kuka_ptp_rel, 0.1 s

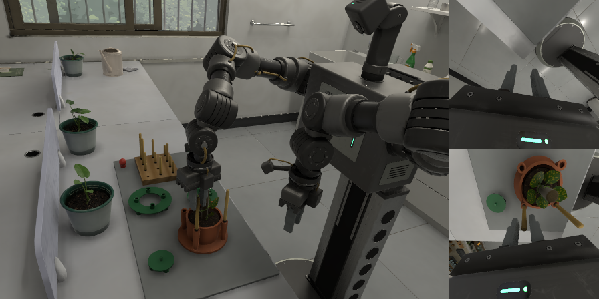R joints 108 -6 -116 73 -68 25 65, 562 4 194, 0 0 -100, -97 -26 0, 22. L joints 123 30 -114 135 -65 16 133, 390 200 247, 0 0 -100, -87 -50 0, 30. Torso joints 703. Base. Camera 814 666 773, -38 -78 -49, -92 39 8

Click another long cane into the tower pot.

R: PTP_REL {A1 1.03, A2 0.12, A3 0.51, A4 0.14, A5 -0.69, A6 0.80, A7 -0.13}
L: PTP_REL {A1 0.04, A2 0.00, A3 0.03, A4 0.07, A5 0.00, A6 0.01, A7 0.07}
